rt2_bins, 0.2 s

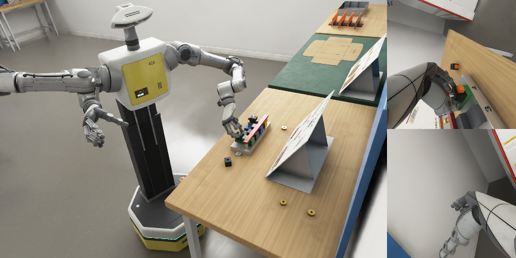R 529 -324 427, 85 42 -31, 48 -86 17, 104, tips 9 -10 133, 25 112 135, 7 113 135, -11 113 131. L 479 270 79, 60 24 -76, -37 93 0, 34, tips 15 -26 134, 25 -76 136, 6 -76 136, -11 -43 71. Base. Camera 1334 -508 935, -70 43 -57, 58 81 -11

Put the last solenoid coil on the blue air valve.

0 128 128 128 128 128 128 0 128 128 128 128 128 128 128 128 128 128 128 128 127 125 149 128 129 122 145 127 132 128 128 124 128 128 124 128 128 128 128 128 128 128
